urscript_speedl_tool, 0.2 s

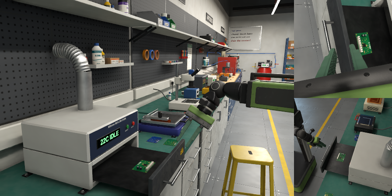R 148 345 887, -56 81 -17, -80 -48 36, 32. Camera 481, 0 18 98, 100 0 0

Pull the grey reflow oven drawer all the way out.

halt
